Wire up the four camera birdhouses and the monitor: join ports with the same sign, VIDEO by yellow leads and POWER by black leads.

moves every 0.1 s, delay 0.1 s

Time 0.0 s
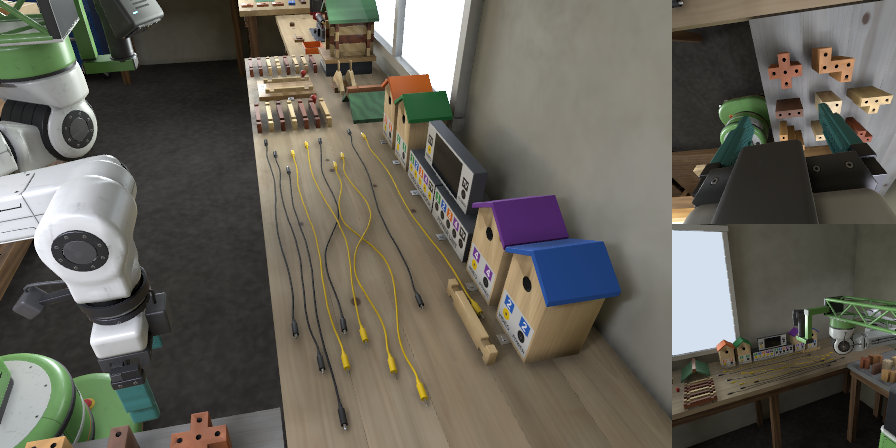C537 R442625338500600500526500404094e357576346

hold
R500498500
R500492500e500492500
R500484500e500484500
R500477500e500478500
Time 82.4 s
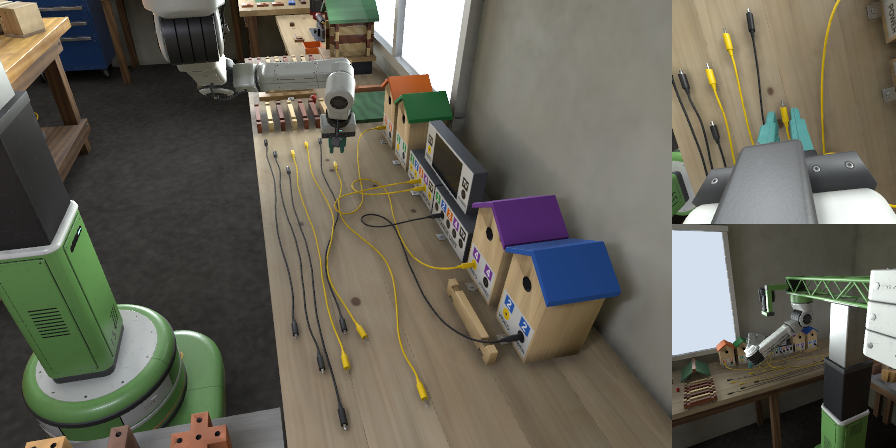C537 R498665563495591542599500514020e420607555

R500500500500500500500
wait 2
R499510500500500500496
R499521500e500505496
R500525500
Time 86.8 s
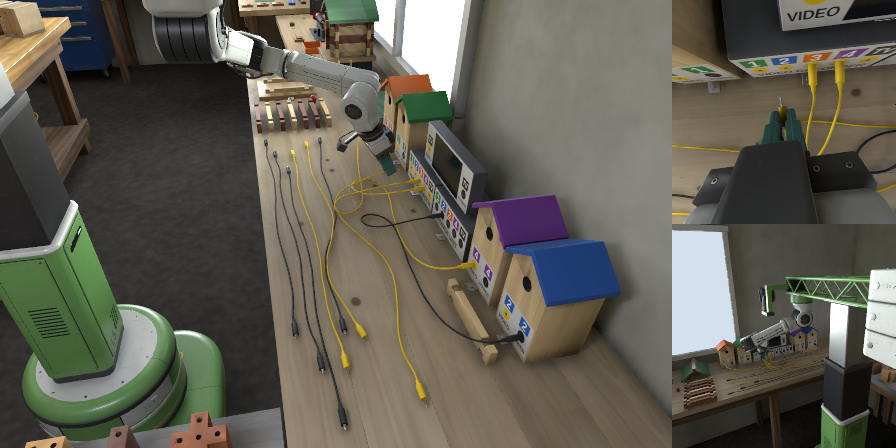C537 R539667534542590510524500403010e442593562

R515505500e515497499
hold
R500499500
hold
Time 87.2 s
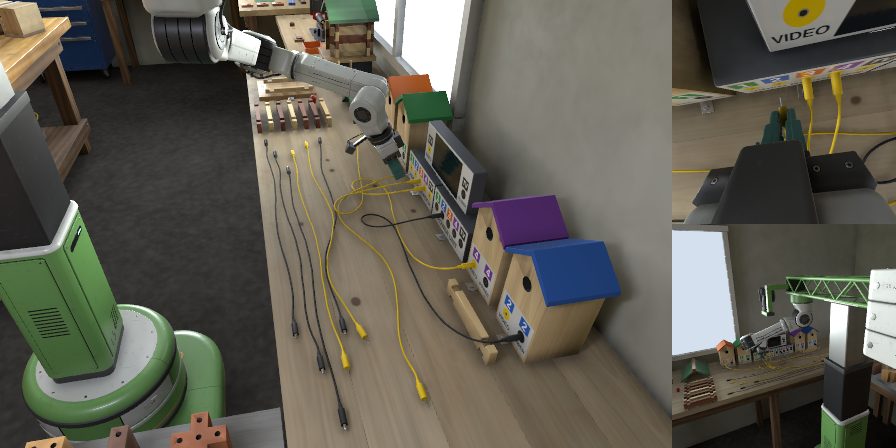C537 R543669534542590509520500402010e446592562

hold
R506499501
R512500502
R513500502
R511499502
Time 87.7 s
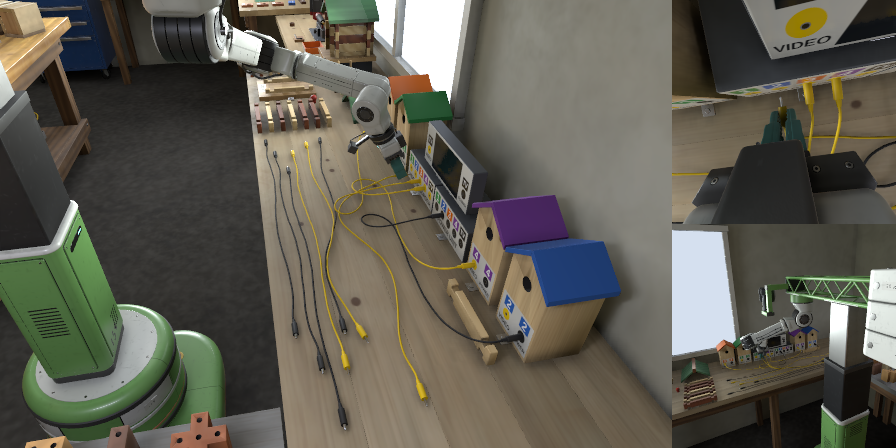C537 R546669535542590509520500402010e449592561

R511499502
R513500502
R514500503
R514499503500501499500
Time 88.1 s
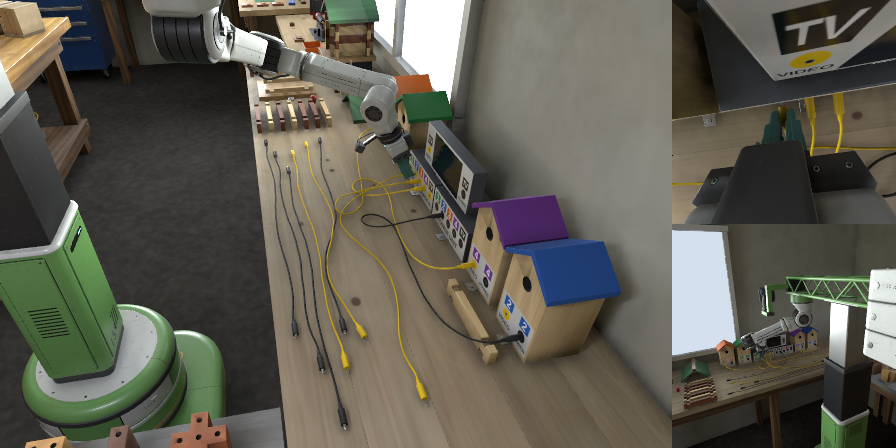C537 R550669535541591509520500402010e453592560

R511499503
R510499502
R504499501
R498499500e492500502
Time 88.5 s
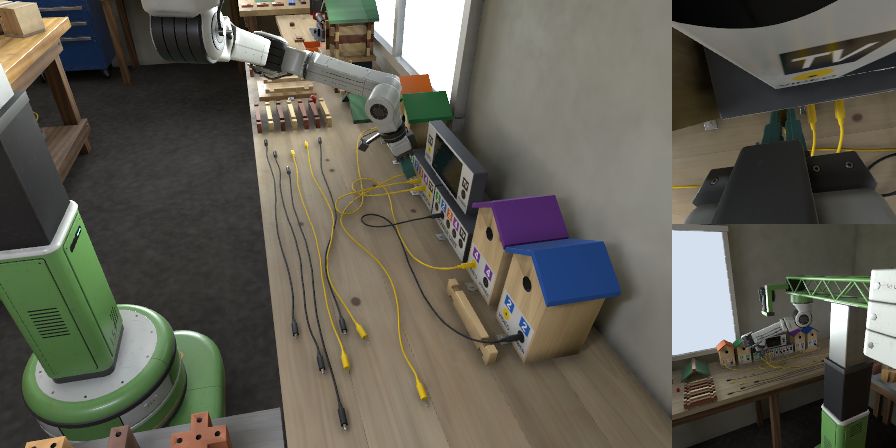C537 R551669536539592508519500402010e454592560

R497499500e493499502
hold
hold
R498499499500500500510
hold
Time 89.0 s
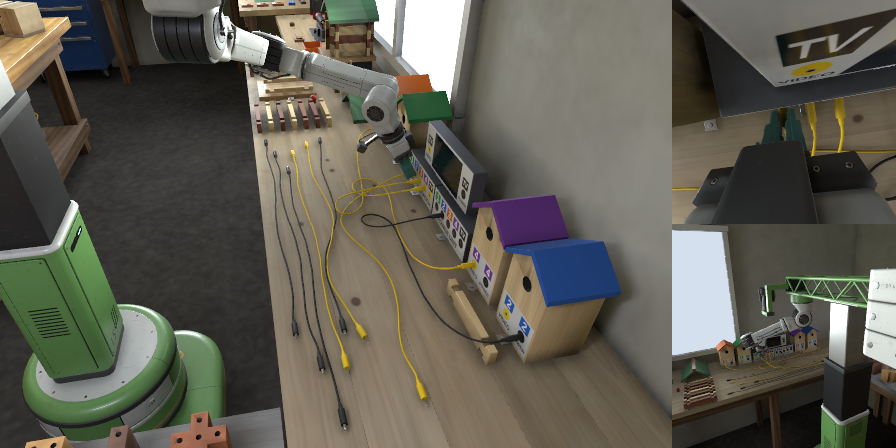C537 R551669536543590508519500402010e452592561

hold
hold
hold
hold
R498498499
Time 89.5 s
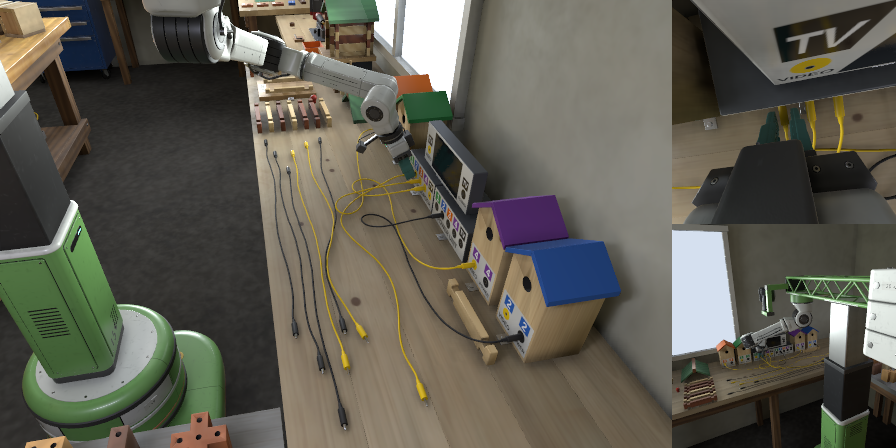C537 R550669536542590508519500402020e452592561

R489488495500501500500
R479477488500504500500
R474473476500509500500
R474476463500513501500e489485508
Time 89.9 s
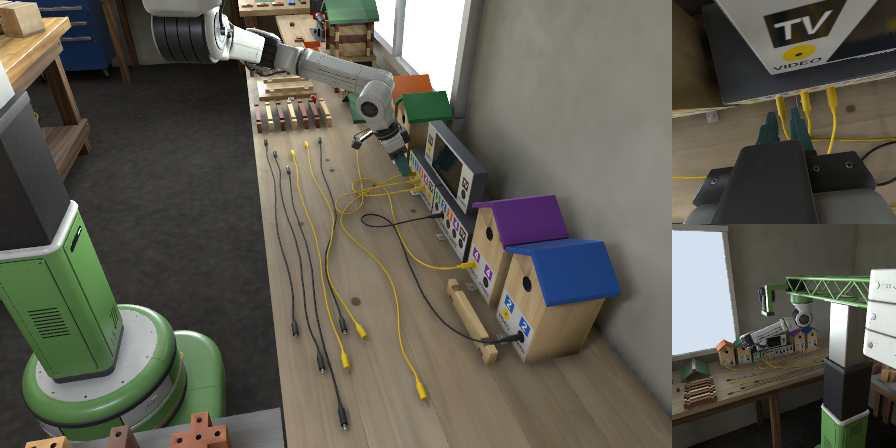C537 R545662532543590507515500401020e446588563

R479485453500515501500e500490504
R483493447500516500500e508497500
R487497444499516500500
R488499445500516500500
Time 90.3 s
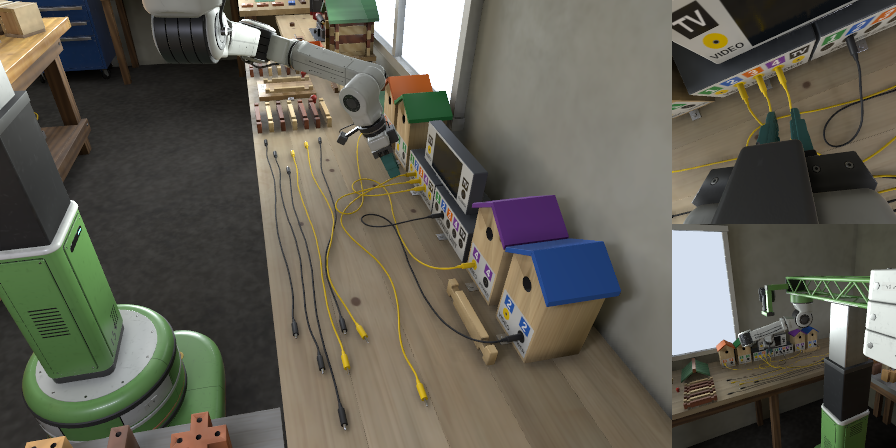C537 R536657512543590497493500400020e448586564

R488500444500516501500
R488500444500516501500e526506491
R488499444500515500500e529506489
R488500444499515500500e531507487
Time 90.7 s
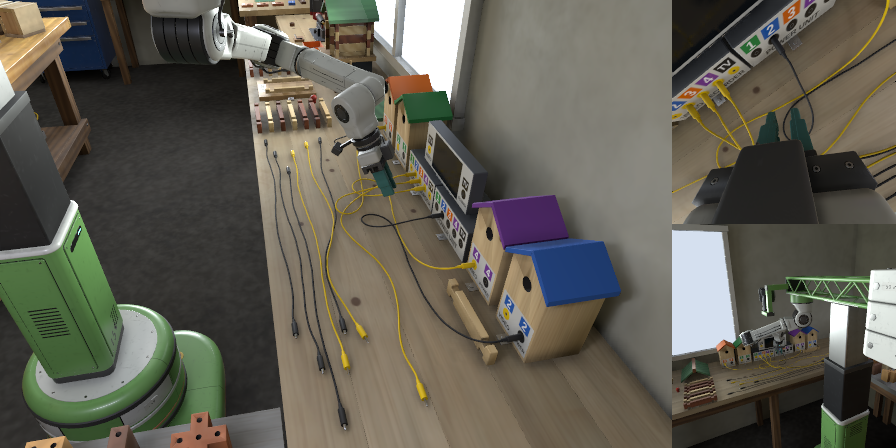C537 R531657489541590488471500404020e459589560

R488500445500516500500
R488500445500516500500
R487499444500515500500
R488500445500515500500
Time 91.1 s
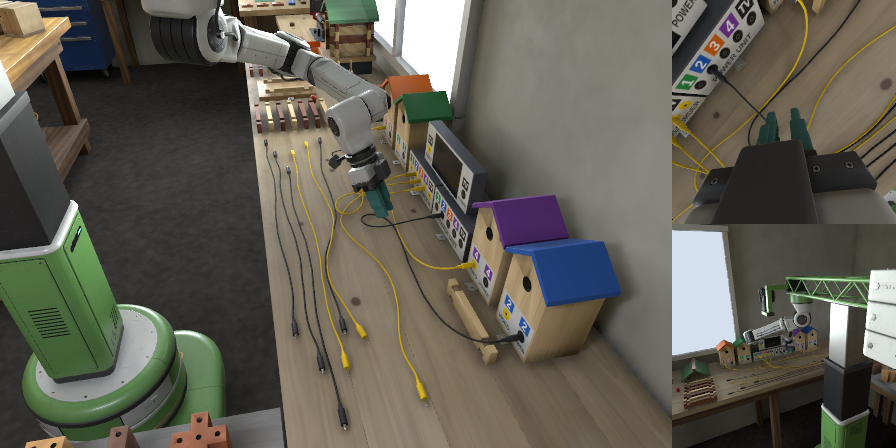C537 R526657465537590479450500413020e473594552

R488499445500516500500e537508471
R487499445500516500500e537507468
R487499445500515500500e536508465
R487500445499515500500e534509462
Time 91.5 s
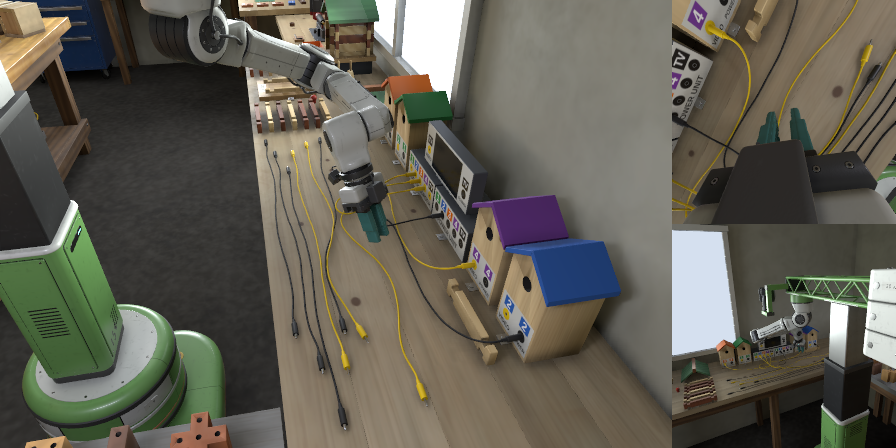C537 R521657442531591471432501427020e489597538

R487501445499516500500e533507459
R487502445500516500500
R487506446500515500500
R488511448500515500500
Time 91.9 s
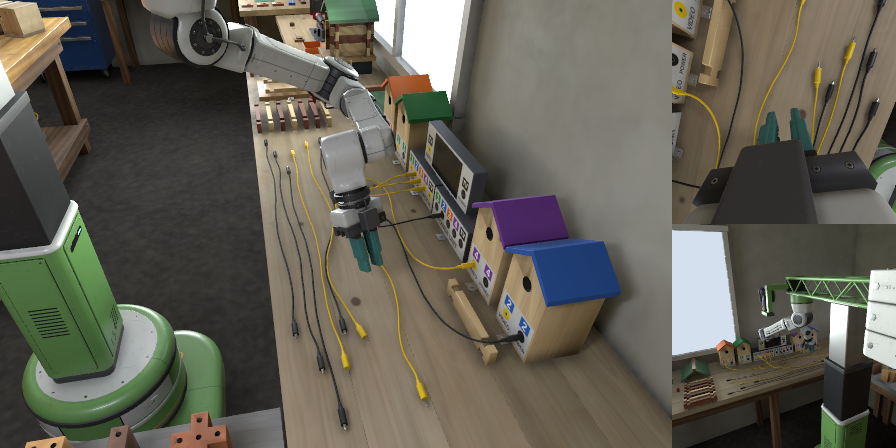C537 R515658419524591465417500444020e502601520

R490516456500513500500
R492518466500510500500
R496513482
R498505494
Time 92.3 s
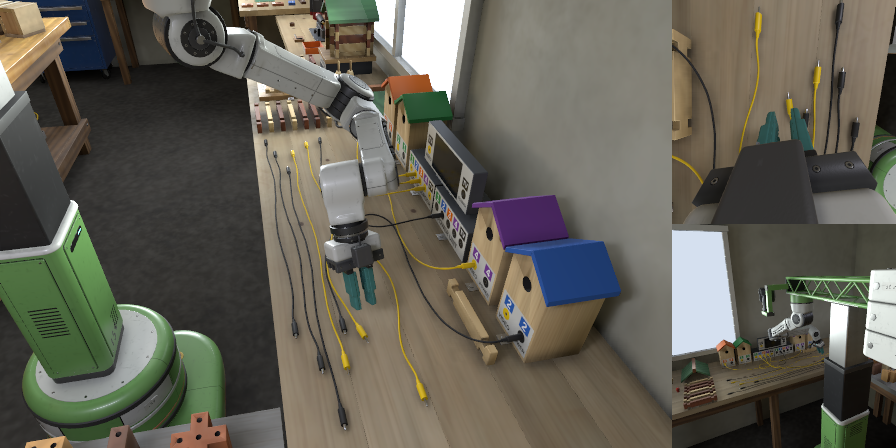C537 R512664402517591462409500459020e506605507

hold
hold
hold
R500510500500500500496e499501500
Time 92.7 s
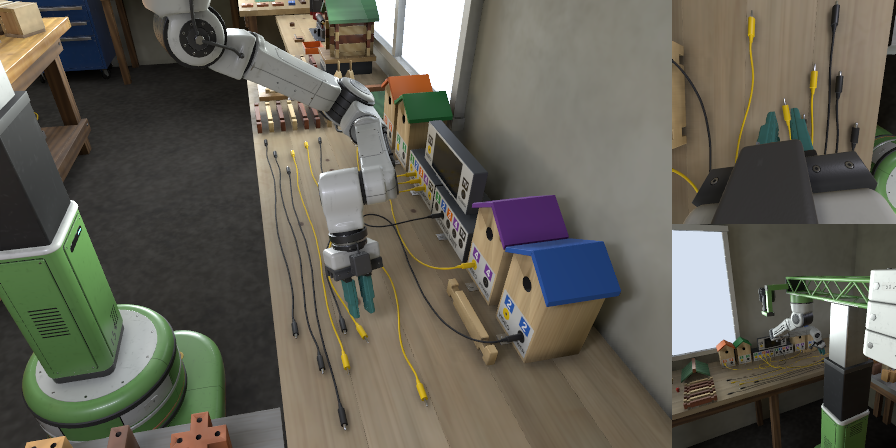C537 R511665401517591462409500459020e506605507

R499520500e496506499
R499524499e494509499
R499522500e494510499
R500518500e495508500
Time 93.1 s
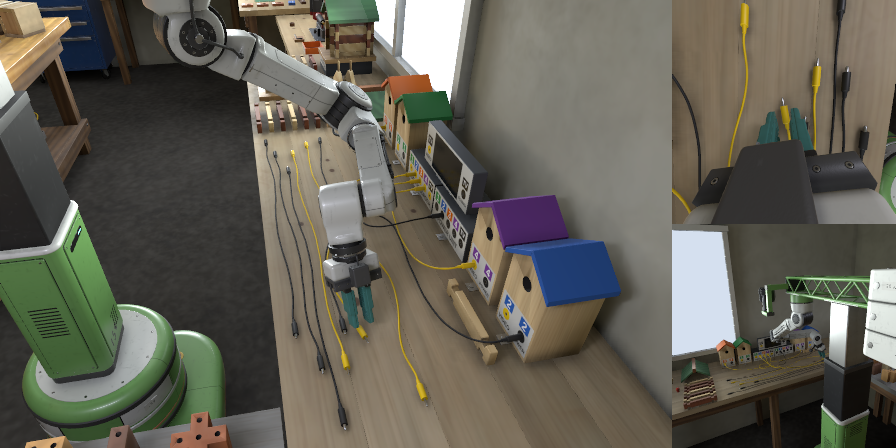C537 R511674401517591462409500459016e504608506

R500514500e497505501
R500507500
hold
R500500500500500500484
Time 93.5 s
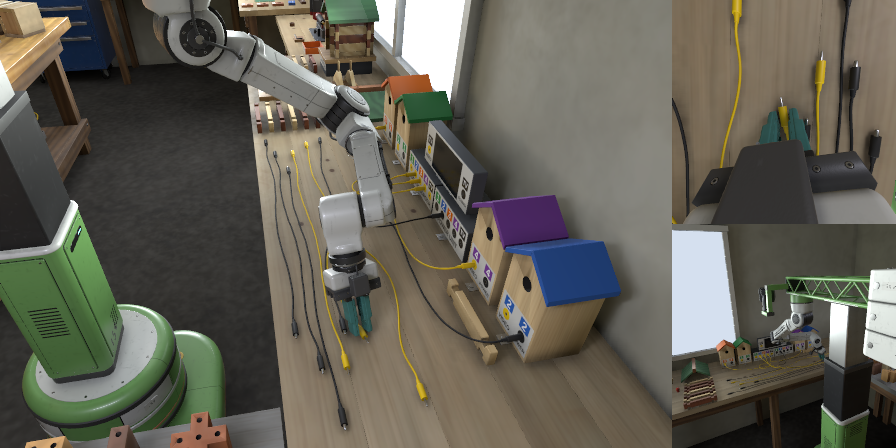C537 R511677401517591462409500459016e503609506

hold
hold
hold
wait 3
R501482503500498500500
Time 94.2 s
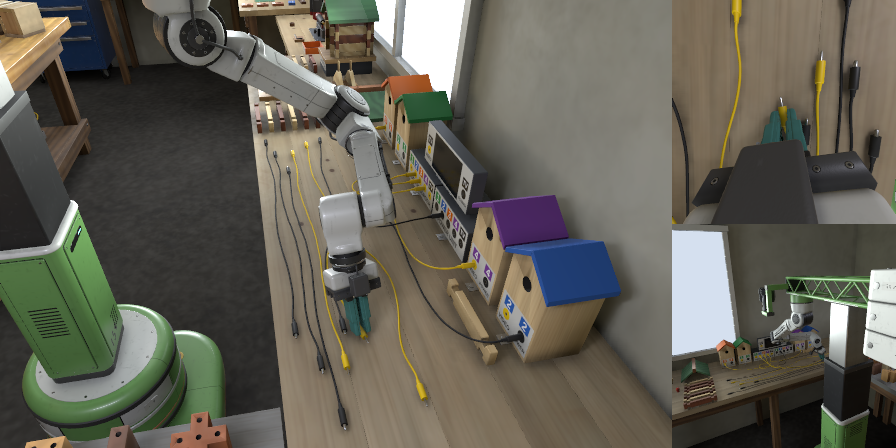C537 R511677401517591462409500459010e503609506

R502464508500494500500
R503454518500490500500
R504455528500487500500
R506465541500486500500e492485535
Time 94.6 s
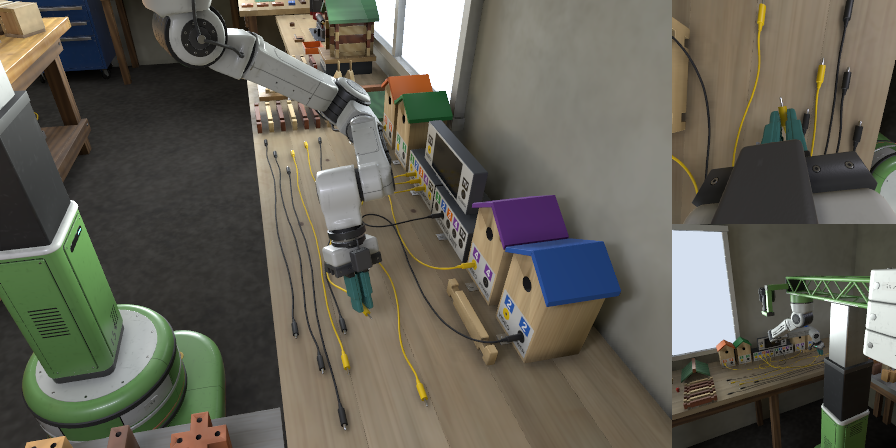C537 R513661408522591464415500448010e504605513

R508478550500486500500e484486543
R509490556500486500500e474489548
R509497557500486500500e468491548
R508500558500486500500e464491546
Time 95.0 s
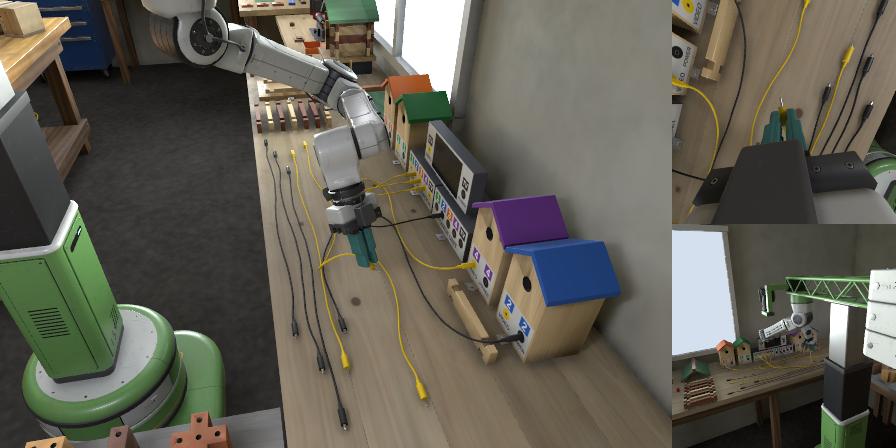C537 R516655431530590469427500431010e494600532

R508500558501485501500e462490543
R508500558501485501500e460488540
R509500559500486500500e458486537
R509500559500486500500e457486534
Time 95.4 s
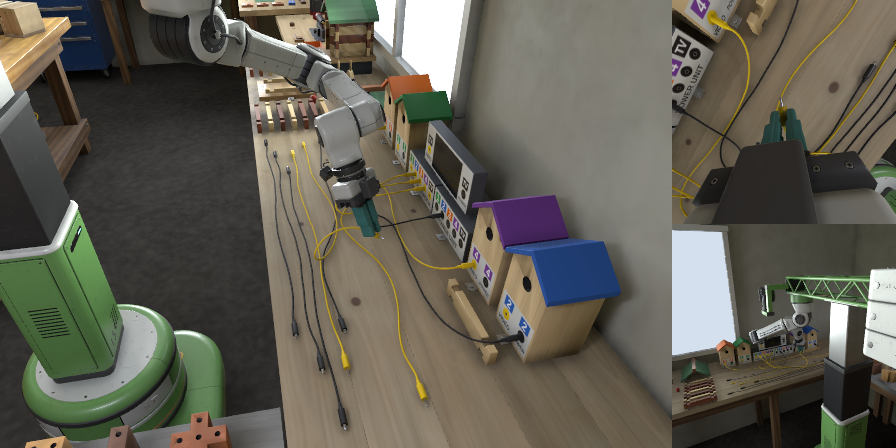C537 R520655456535591476444500417010e476595549

R508500559500486500500e457485529
R508500558501486500500
R508500558501486500500
R509500558500485500500
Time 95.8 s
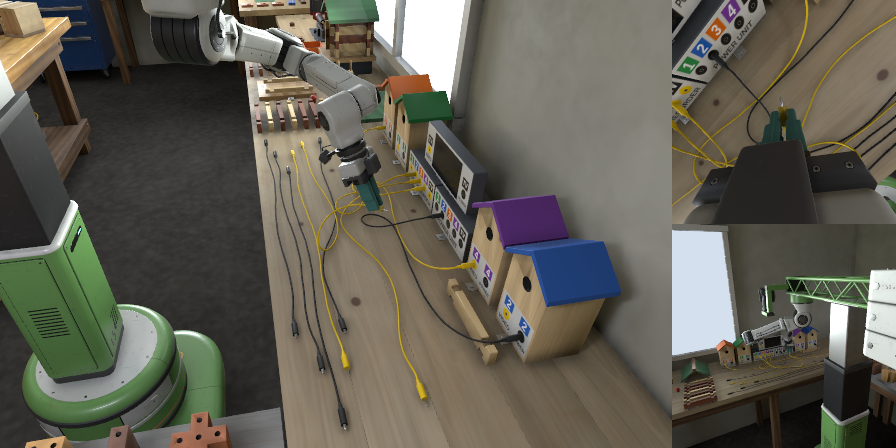C537 R523655480539591484462500408010e459589560

R508500559500485500500
R508499559500486500500e466485512
R508500558500486500500e471485509
R508500559500486500500
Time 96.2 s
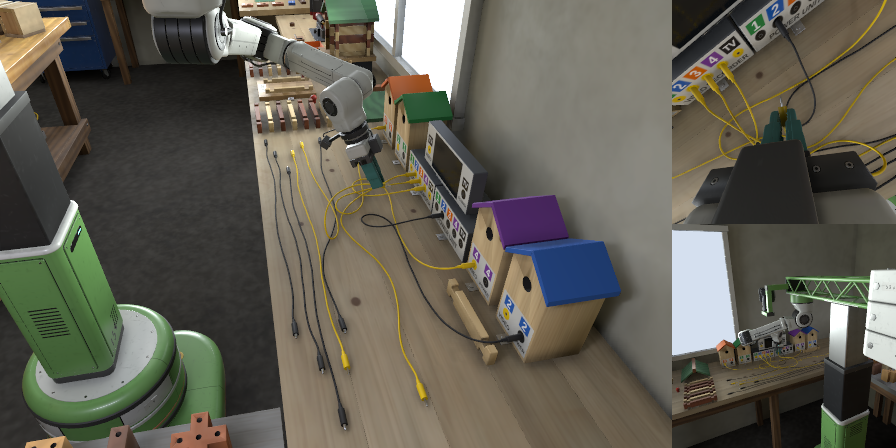C537 R526655505541591492482500402010e444583566

R508501559500486500500
R510504558500485500500
R512510555501485500500
R515522548501486500500e500508498
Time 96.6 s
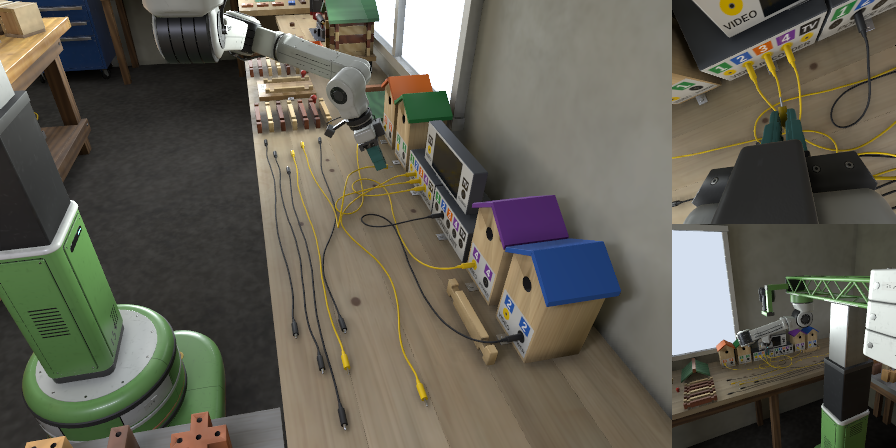C537 R531657529542591501503500400010e436582567

R518530540500487500500
R523529529500489500500
R524521518500493500500
R516510508
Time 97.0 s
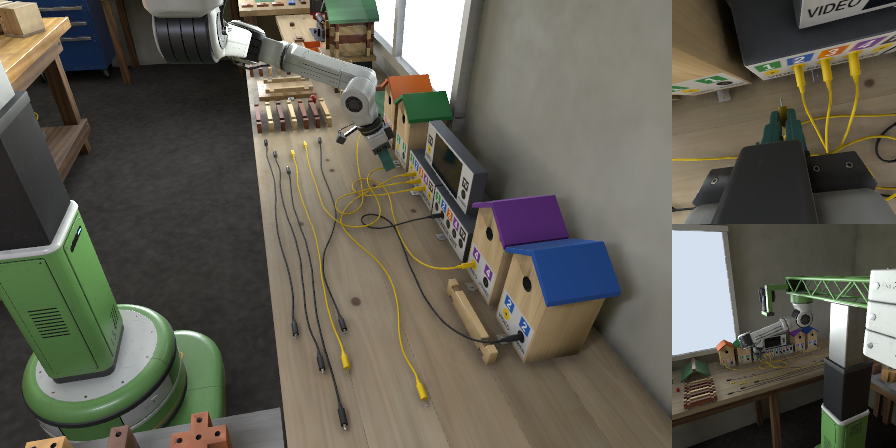C537 R539668543541591507519499402010e441588564

R506503502
hold
R500500499500499500500
hold
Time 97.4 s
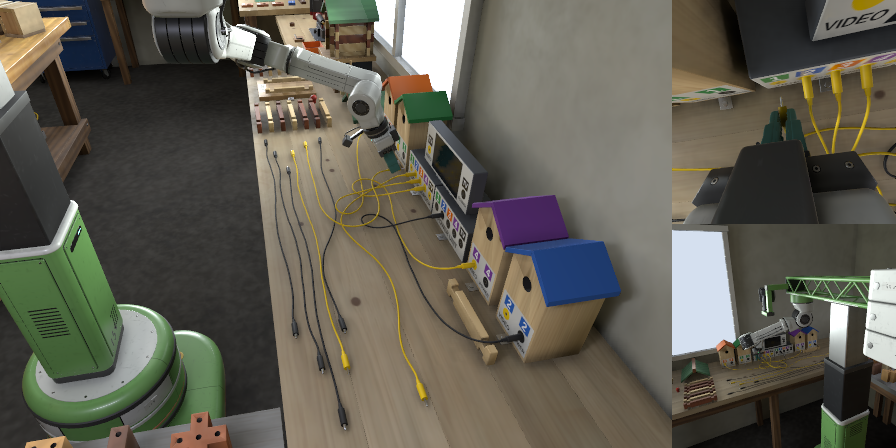C537 R541669543541591508520500402010e442589564

hold
hold
R507499501
R513498503500500499500
R514499503
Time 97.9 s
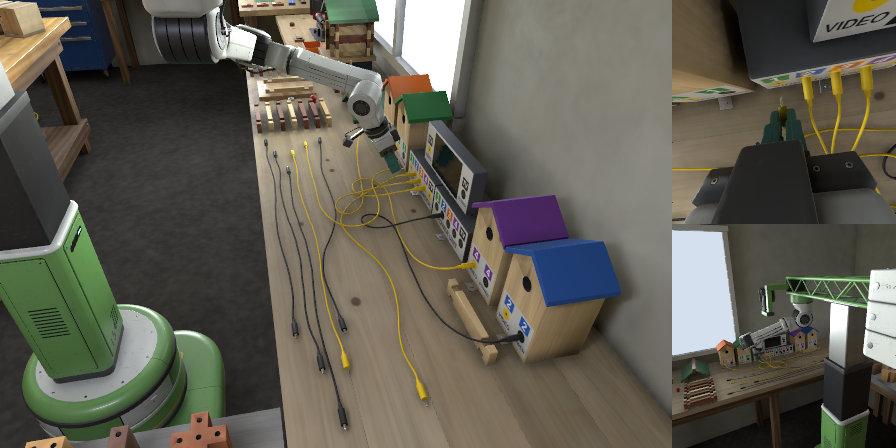C537 R543669544541591508520499402010e445589563

R511499502
R511499502
R513499502
R514499503e514497498
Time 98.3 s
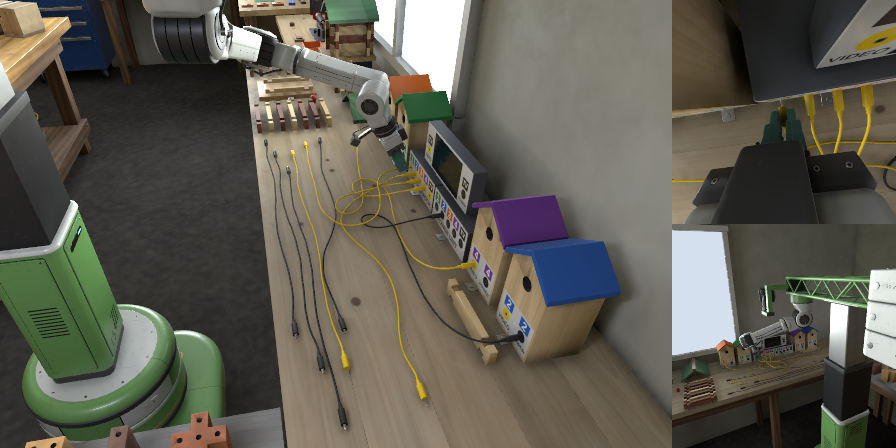C537 R548669545541591508520499402010e449590563

R514499503
R511499503
R510499502
R504499501
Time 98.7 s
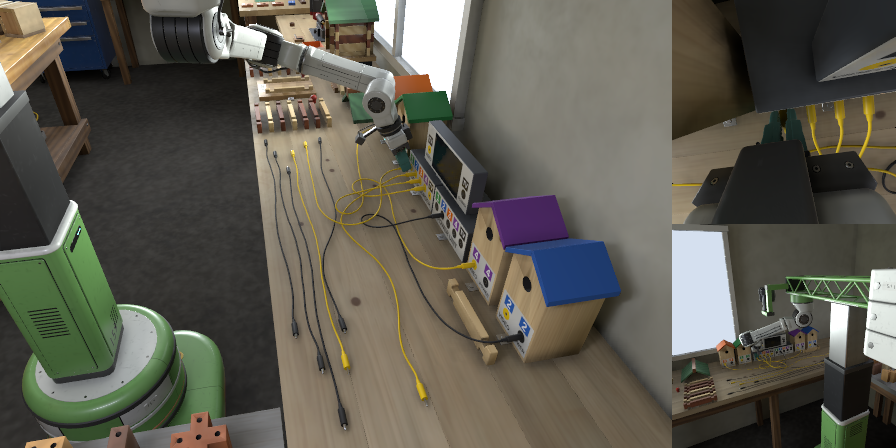C537 R549669545538592507520499402011e451588562

R498499500
R497499500501500497500
hold
hold
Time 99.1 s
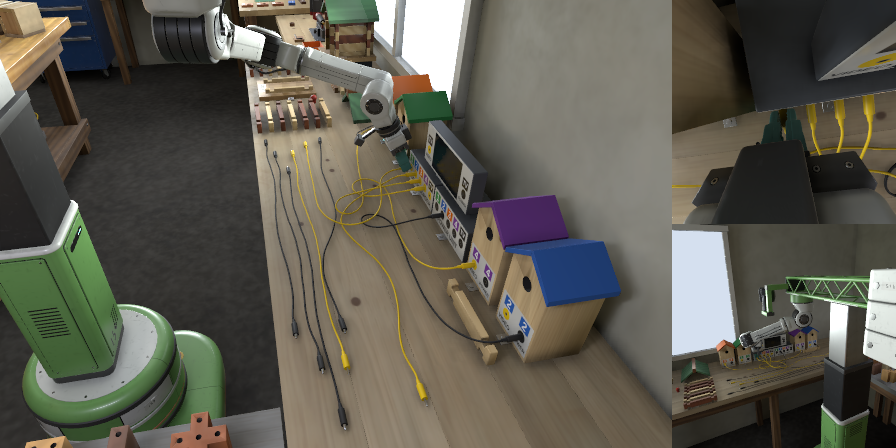C537 R549669545541591508520500402010e450589562

R498499499500500500510
hold
hold
hold
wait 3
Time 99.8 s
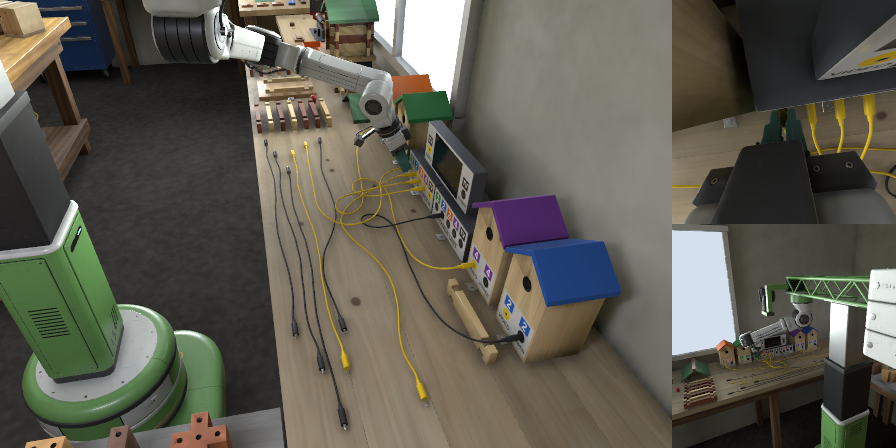C537 R549669545542591508520500402019e449589563

hold
R498498500
R488488500500498500500
R478478501500494500500
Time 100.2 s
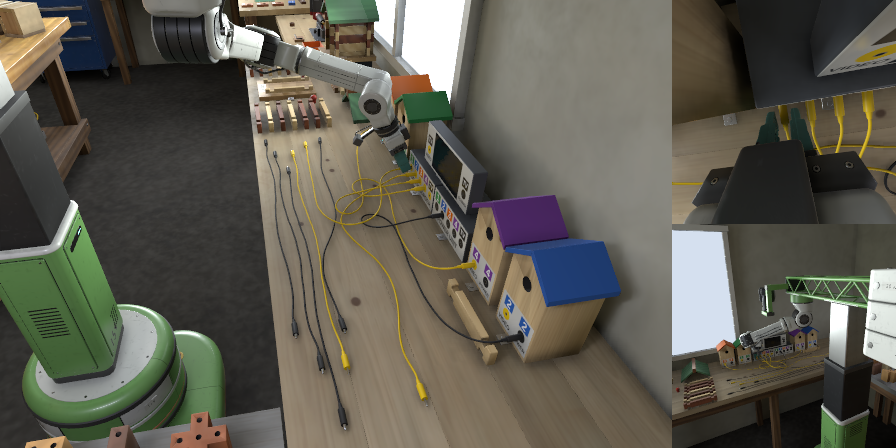C537 R547667545541591509521500402020e447588563

R471476505500488500500
R469480510500484500500e474490506
R468485516500482500500e473491505
R468489519500481500500
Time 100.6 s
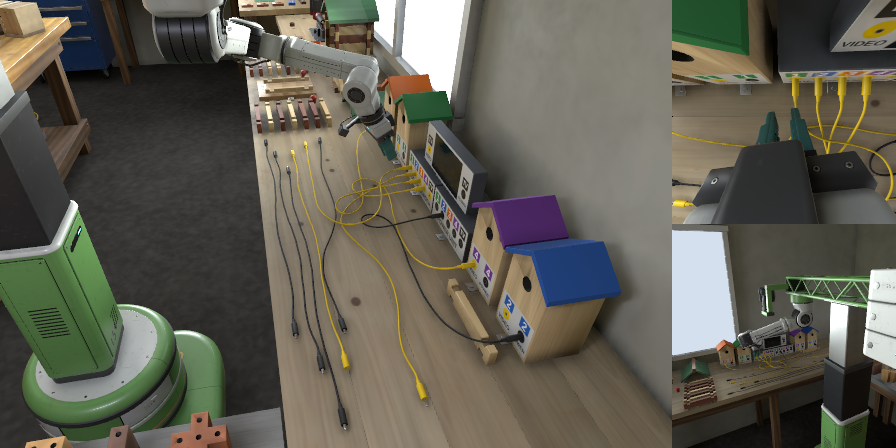C537 R534658549539590517541500409020e436584566

R468494522500481500500
R469497524500481500500
R469499525500481501500
R470500526500481501500
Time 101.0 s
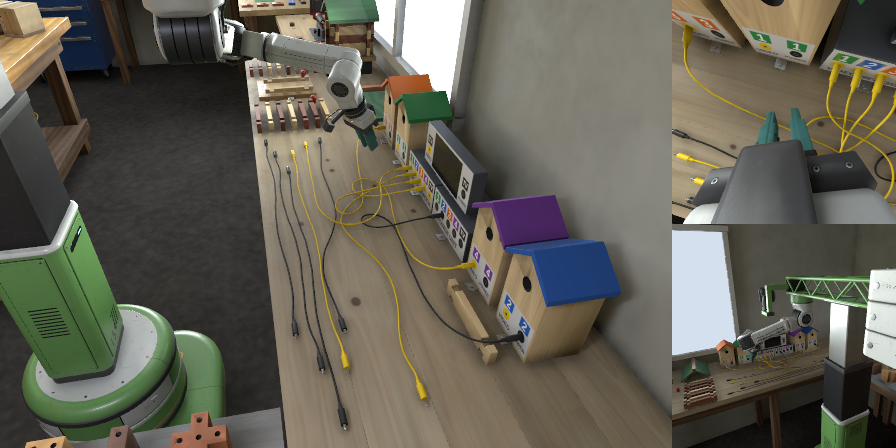C537 R521657559533590527565500424020e424585565

R470500526500481500500e477500497
R469500525500481500500e478499497
R469500525500481500500e478501496
R469500525500481500500e479502495
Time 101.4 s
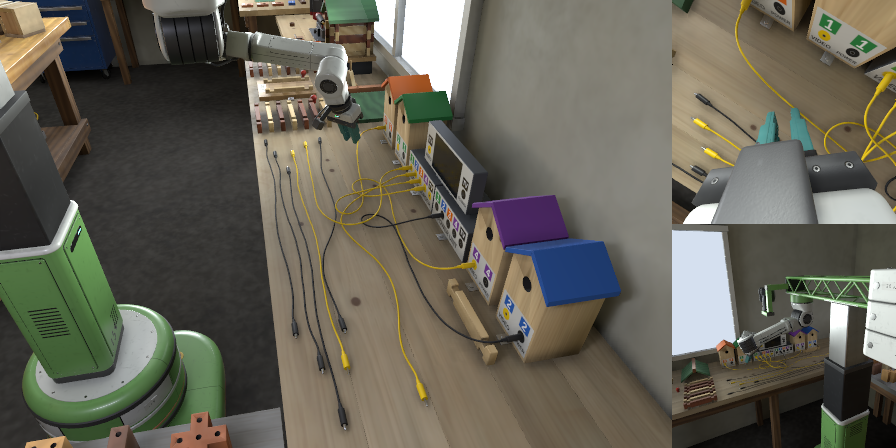C537 R508657570524591535583499444020e414585564

R469500525500481500500e480501495
R469500525500481501500
R469500525500482501500
R469500525500482500500
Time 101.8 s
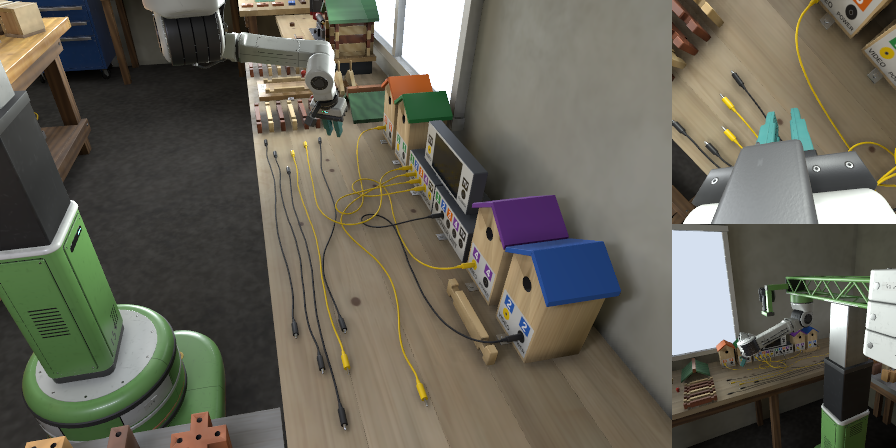C537 R495657580513591540595500469020e406586562

R469502525500481500500
R469505524500481500500e487501495
R470508523500481500500e489503495
R471511523500481500500
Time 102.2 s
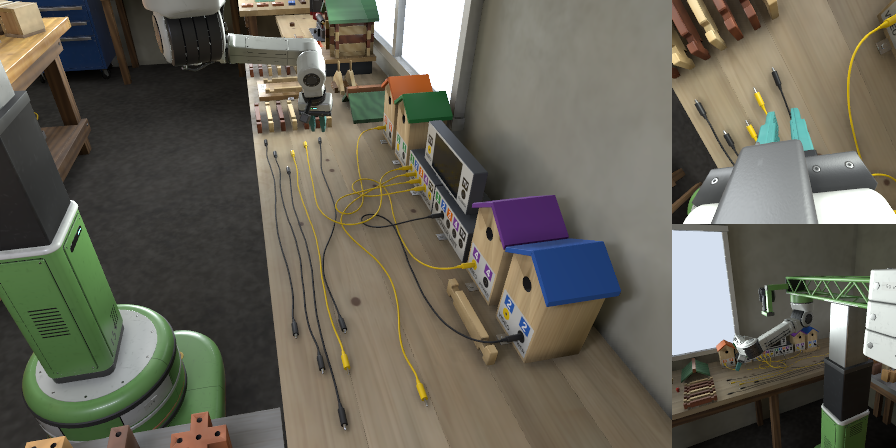C537 R482659590502591542600499496020e400587559

R474515520500484500500
R478517516500488501500
R487511509500493501500
hold
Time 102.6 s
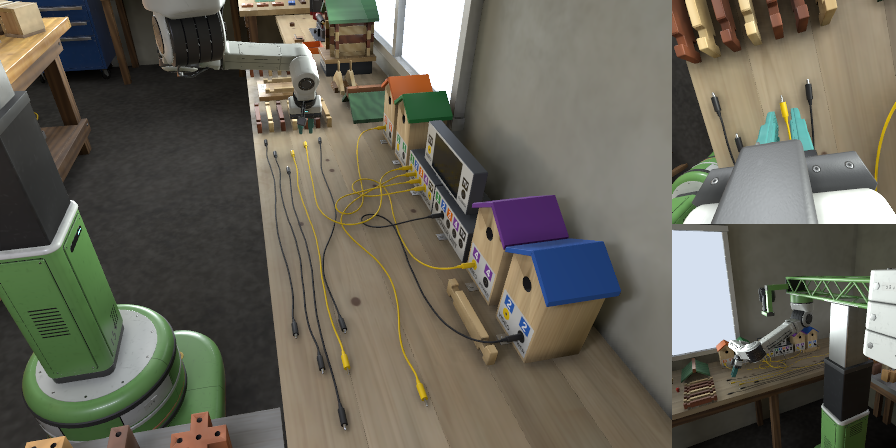C537 R473665597494591541599500515020e398591557

hold
hold
R500510501500500500496
R501520502
R501524501e505511497
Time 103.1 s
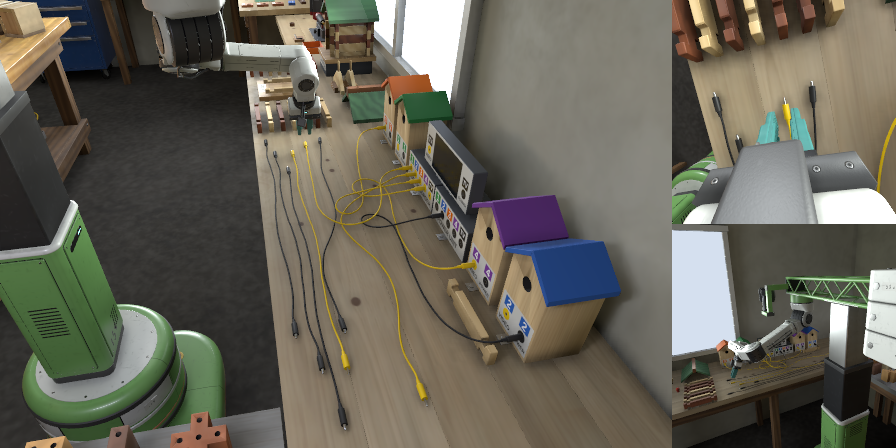C537 R473668598493591541599500515020e399593556

R501522501e505510497
R500518500e504509497
R500513499e503506498
R500507500
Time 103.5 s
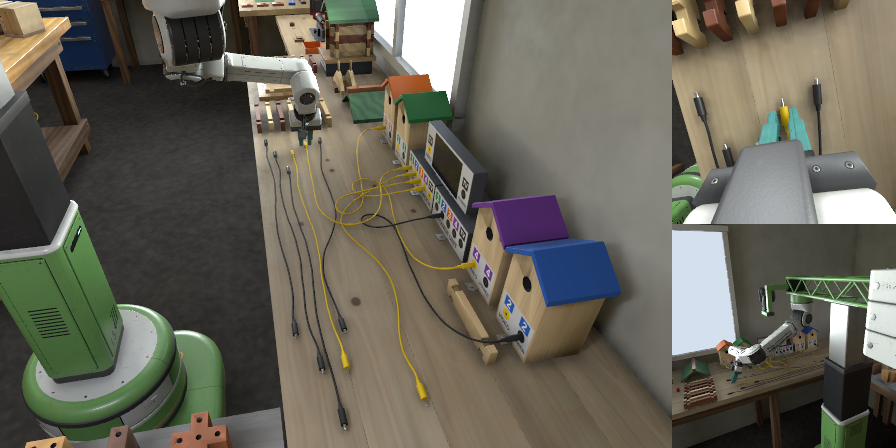C537 R473676598493591541599500515016e400597555

R500502500
hold
R500500500500499500483
hold
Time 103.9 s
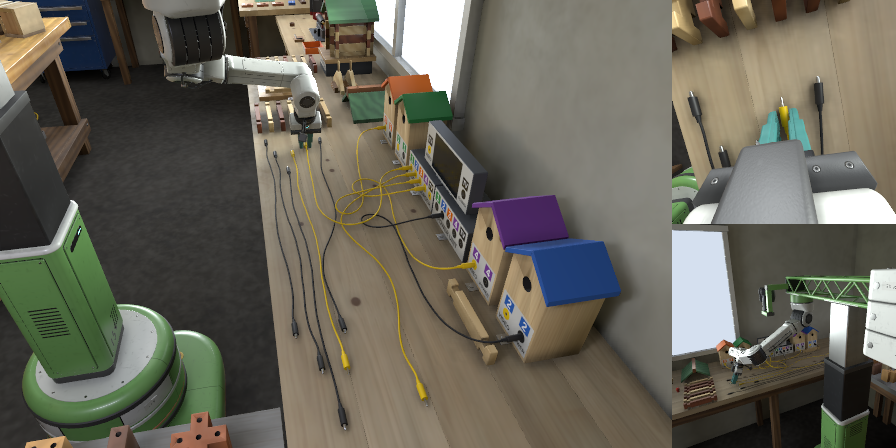C537 R473677598493591541599500516016e400597555

hold
hold
hold
hold
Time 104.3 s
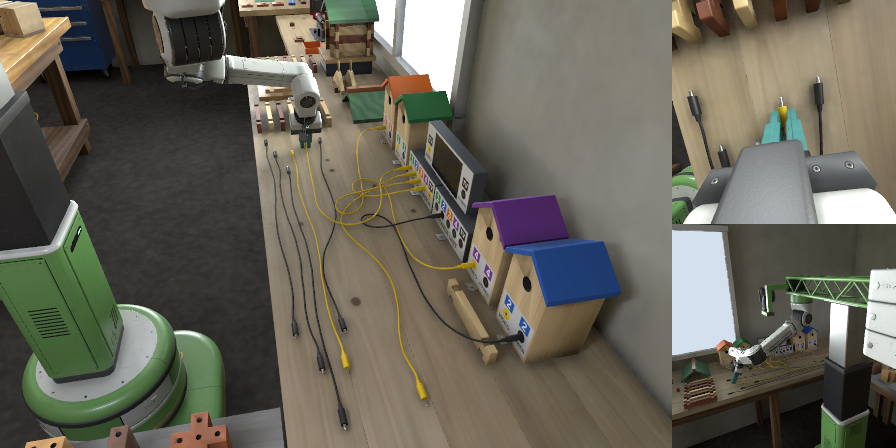C537 R473677598493591541599500516010e401597555

hold
hold
R502486499501504500500
R505473498501509500500
R508467497500514500500
